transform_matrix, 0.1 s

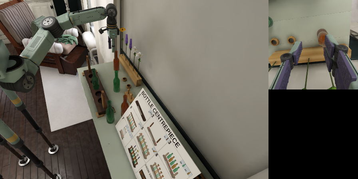R 783 187 228, -1 -1 -100, 12 99 -1, 43. Base. Camera 489 -748 781, 34 63 -70, 91 -41 6
matrix: -0.992 0.122 -0.013 0.783 0.122 0.992 -0.009 0.187 0.012 -0.010 -1.000 0.228; gripper: 0.043
base: 0.000 0.000 0.000

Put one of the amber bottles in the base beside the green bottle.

matrix: -1.000 0.024 0.000 0.814 0.024 1.000 0.003 0.212 0.000 0.003 -1.000 0.221
